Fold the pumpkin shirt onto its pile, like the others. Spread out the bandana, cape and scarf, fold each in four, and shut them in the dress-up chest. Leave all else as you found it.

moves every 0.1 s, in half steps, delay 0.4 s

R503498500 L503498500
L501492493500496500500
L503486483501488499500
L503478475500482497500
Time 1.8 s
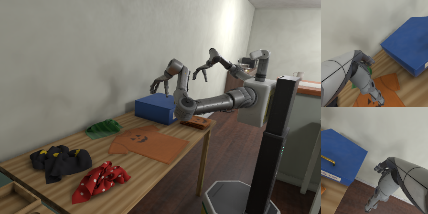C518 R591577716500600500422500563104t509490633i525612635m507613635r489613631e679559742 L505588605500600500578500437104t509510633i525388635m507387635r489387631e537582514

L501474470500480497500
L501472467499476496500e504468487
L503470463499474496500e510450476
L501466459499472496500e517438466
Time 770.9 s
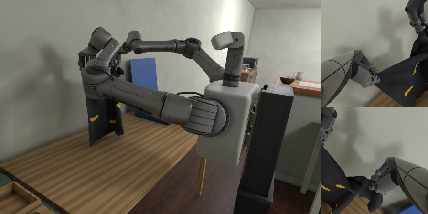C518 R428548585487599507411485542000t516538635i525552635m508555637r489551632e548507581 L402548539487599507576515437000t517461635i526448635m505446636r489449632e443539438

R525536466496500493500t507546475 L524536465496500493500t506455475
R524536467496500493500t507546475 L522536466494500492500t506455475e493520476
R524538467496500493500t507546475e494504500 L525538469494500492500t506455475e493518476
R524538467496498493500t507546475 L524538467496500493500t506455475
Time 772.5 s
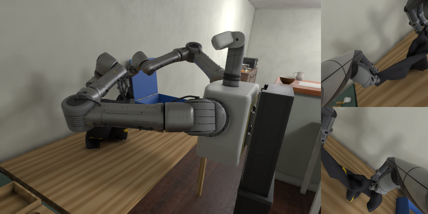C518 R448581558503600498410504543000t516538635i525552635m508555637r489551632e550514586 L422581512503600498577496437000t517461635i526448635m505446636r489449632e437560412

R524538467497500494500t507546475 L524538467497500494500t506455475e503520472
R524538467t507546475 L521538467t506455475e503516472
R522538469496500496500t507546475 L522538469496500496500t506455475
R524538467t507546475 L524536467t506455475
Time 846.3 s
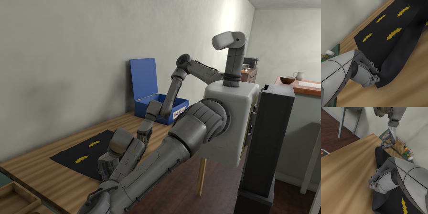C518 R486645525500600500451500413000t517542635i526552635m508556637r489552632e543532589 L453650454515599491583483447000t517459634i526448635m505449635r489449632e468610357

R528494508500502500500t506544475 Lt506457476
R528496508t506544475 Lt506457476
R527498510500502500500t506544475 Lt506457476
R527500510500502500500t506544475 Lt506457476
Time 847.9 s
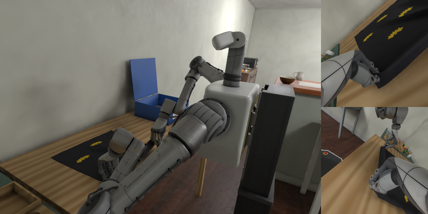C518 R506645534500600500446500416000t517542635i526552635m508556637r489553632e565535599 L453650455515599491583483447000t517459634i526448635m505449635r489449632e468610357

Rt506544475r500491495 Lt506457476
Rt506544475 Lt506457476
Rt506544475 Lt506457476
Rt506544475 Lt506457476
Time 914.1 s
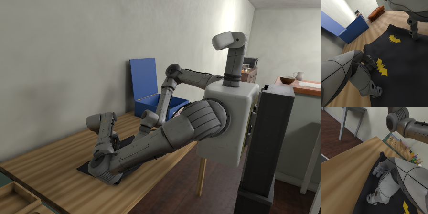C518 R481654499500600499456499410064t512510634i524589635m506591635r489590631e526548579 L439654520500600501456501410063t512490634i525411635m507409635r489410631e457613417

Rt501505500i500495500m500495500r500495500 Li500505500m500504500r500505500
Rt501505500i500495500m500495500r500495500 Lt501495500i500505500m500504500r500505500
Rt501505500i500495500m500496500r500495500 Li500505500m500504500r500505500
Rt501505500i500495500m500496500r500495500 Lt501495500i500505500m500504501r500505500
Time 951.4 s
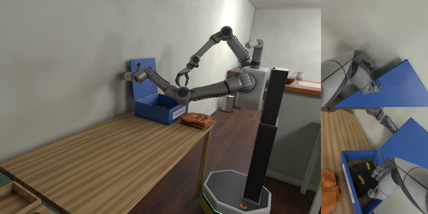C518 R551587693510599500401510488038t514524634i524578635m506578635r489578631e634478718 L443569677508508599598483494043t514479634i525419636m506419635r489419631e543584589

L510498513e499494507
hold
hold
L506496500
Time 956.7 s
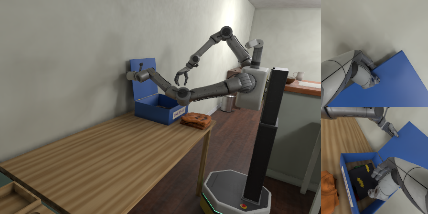C518 R547584691506600500401506486038t514524634i524578635m506578635r489578631e634478718 L446569684508508599598483493005t517461634i525440635m507439636r489436631e544586591

R387330461512506571500e487508490 Lt500486495
R398312481517518571500e484508490 Lt500486496
R417302505523530568500e484510490 Lt500486496
R445308533526544556500e483510489 Lt500486496
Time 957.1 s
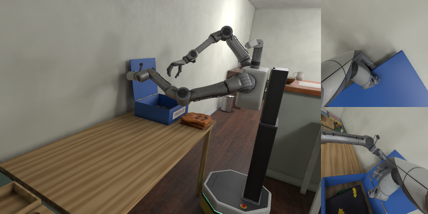C518 R525563680471596500406472479038t514524634i524578635m506578635r489578631e633477715 L446569684508508599598483493005t517461633i525440635m507440636r489436631e544586591

R478330557524558541500e483512486 Lt500486495
R509368573518568518500e480512486 Lt500486495
R529432579503566492500e477516489 Lt500486495
R533504569479552470500e475522500 Lt500487495
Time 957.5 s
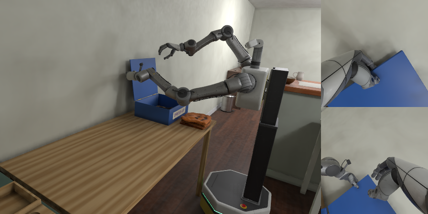C518 R503524678433572519426435484038t514524634i524578635m506578635r488578631e632477711 L446569684508508599598483493005t517461634i525440635m507439636r489436631e544586591

R529560548459536462500e472528509 Lt500487495
R527582527450524459500 Lt500487495
R530586507449516458500 Lt500486495
R534578491453510459500 Lt500486495
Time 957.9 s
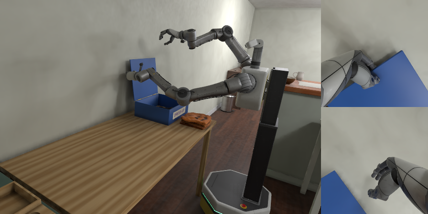C518 R504502694445566551428432512038t514524634i524578635m506578635r488578631e630478709 L446569684508508599598483493005t517460634i525440635m507439636r489436631e544586591

R535566481456506462500e479526507 Lt500486495
R534554477462504468500e482522504 Lt500486496
R531542474469500472500e483522506 Lt500486495
R527528479476498479500e484518504 Lt500486495
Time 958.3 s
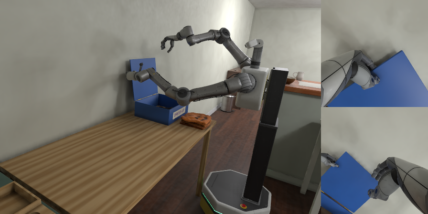C518 R511520697476593529416465543038t514524634i524578635m506578635r488578631e626483713 L446569684508508599598483493005t517461633i525440635m507440636r489436631e544586591

R520516486483498486500e487514501 Lt500486495
R513508493 Lt500486495
R506500497497500497500 Lt499487495
R504498499 Lt499486495
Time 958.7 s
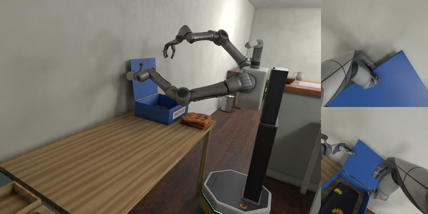C518 R517532691498600504413497549038t514524634i524578635m506578635r488578631e624486715 L446569684508508599598483493005t517461634i525440635m507440636r489436631e544586591

Lt499487496
Lt499486495
L507496499t499486495
L511494494501498501500t499486495
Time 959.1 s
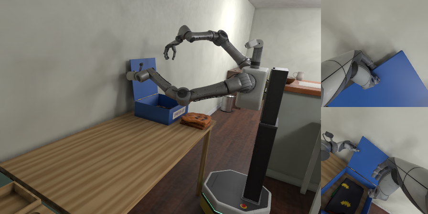C518 R519533689503600498413504548038t514524634i524578635m506578635r488578631e623487716 L446569684508508599598483493005t517461633i525440635m507440636r489436631e544586591

L517492491504498504500t499487496
L523492489504498507500t499487496
L524492487504500510500t499487495
L527492487506500511500t499486495
L528492486507500513500t499486495
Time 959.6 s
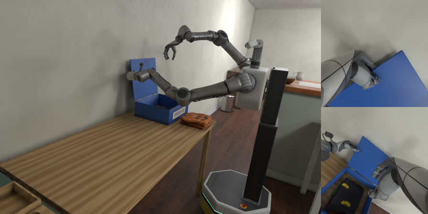C518 R519534689503600498413504548038t514524634i524578635m506578635r488578631e623487716 L447569684508508599598484494005t517461633i525440635m507439636r489436631e544587590

L531492486509500514500t499487496
L532494484509500514500t499487495
L534494483509500514500t499486495
L537494483510500516500t499486495i499509497
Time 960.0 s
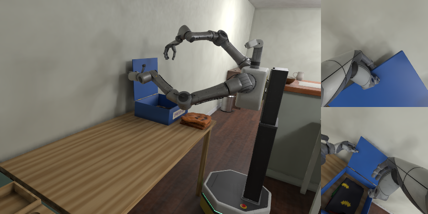C518 R519533689503600498413504548038t514524634i524578635m506578635r488578631e623487716 L451568682507505600599490494005t517461633i525440635m507439636r489436631e546592586

L538496481510500516500t499486496
L538496481510500516500t499487496
L540496483509500517500t499486495
L540496483510500518500t499486495
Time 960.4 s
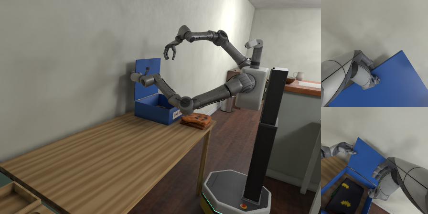C518 R519534689503600498413504548038t514524634i524578635m506578635r488578631e623487716 L456568678507500600600500493005t517461633i525440635m507440636r489436631e549600581

L540498483511500517500t499486495
L538500484510500516500t499486495
L538502484509500517500t499486495
L540504486509500517500t499486495e510504467
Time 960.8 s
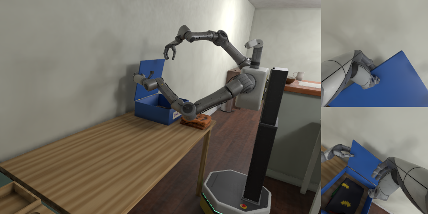C518 R519534689503600498413504548038t514524634i524578635m506578635r488578631e623487716 L463569674507495600599512494005t517461634i525440635m507440636r489436631e554607576

L538504487510502516500t499486495e513510479
L537506489509502514500t499487496e518524496
L535504490507500516500t499487496e527540518
L535504490506500514500t499487496e534550537
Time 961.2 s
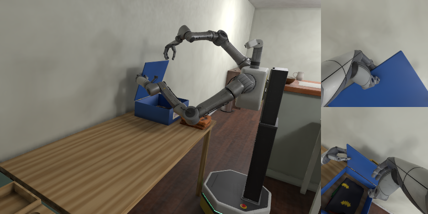C518 R519534689503600498413504548038t514524634i524578635m506578635r488578631e623487716 L469570671508489599597525495005t517461633i525440635m507440636r489436631e558611570

L531504491507500513500t499486495m499505498e536550544
L530506493507502513500t499486495e531544542
L528506494506502511500t499486495
L525504494507500510500t499487496
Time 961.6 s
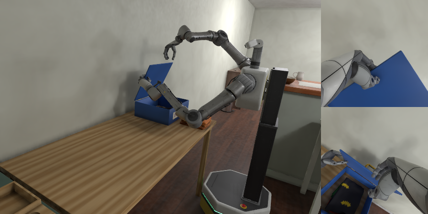C518 R519534689503600498413504548038t514524634i524578635m506578635r488578631e623487716 L475572667509483598594535497005t517461634i525440635m507440636r489436631e562616567

L523504497506500508500t499487496
L520502497504500507500t499487496
Lt499486495
Lt499486495
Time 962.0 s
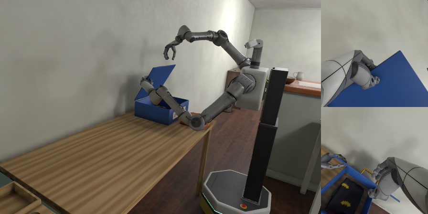C518 R519534689503600498413504548038t514524634i524578635m506578635r488578631e623487716 L480575665511480597590544499004t517460633i525440635m506439636r489436631e569625573

Lt498486495
Lt498486495
R503498503t500502500i500498500m500497500r500497500 Lt498486495
R497498506t501504500i500496500m500495500r500496500 Lt498486495
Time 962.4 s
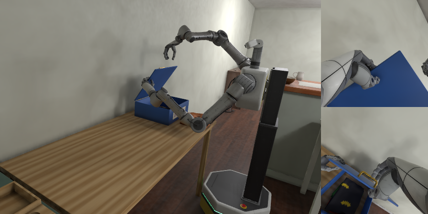C518 R519534689503600498413504548038t514524634i524578635m506578635r488578631e623487716 L482576663511478597588548501005t517461634i525440635m506440636r489436631e572629577

R489500509t500502500i501500500m501500500 Lt498486495
R482504513499500499500t501512498i500494499m500497499 Lt498486495
R476508516t500501500i500498500m500499500 Lt498486495
R472512517499500499500t500506499i499496500m500497500 Lt498486495
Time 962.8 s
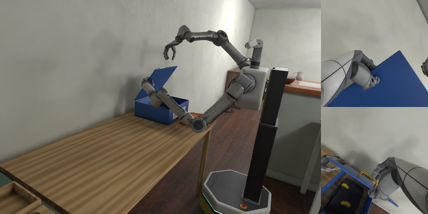C518 R518534690504600498413504548036t514525634i524577635m506577635r489576631e623487716 L482576663512478597588548501005t517461633i525440635m506440636r489436631e572629577

R473514516t499496501i500501501m500500501 Lt498486495
R476518516499500499500 Lt498486495m500504498
R480520514 Lt498486495
R480524514 Lt498486495
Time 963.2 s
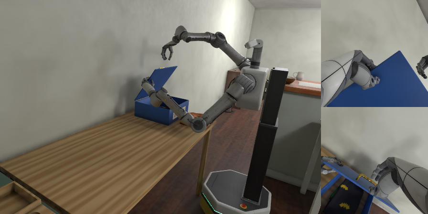C518 R513535692505600497413505548026t515531633i525573635m506574635r489574631e619491714 L482576663512478597588548501005t517461633i525440635m506440636r489437631e572629577

R482530513500502500500 Lt498486495
R485534513499502499500 Lt498486495
R492536509e479530487 Lt498486495
R500532506 Lt498486495
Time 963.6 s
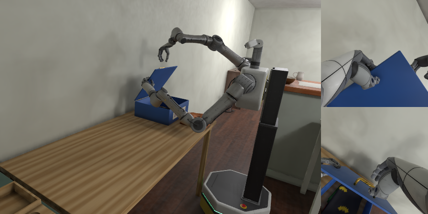C518 R507540695506600496413507548029t515529634i525573636m506574636r489574631e613498711 L482576663512478597588548501005t517461633i525440635m506440636r489437631e572629577

R504526501 Lt498486495
R507522501 Lt498486495
R507514501 Lt498486495
R507506501 Lt498486495
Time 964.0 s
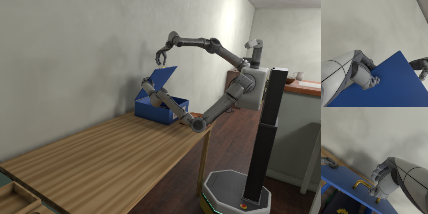C518 R503547697508600496413509549029t515528634i525573636m506574636r489574631e609503710 L482576663512478597588548501005t517461633i525440635m506440636r489437631e572629577

Lt498486495i498509496
Lt498486495
Lt498486495
Lt497486496
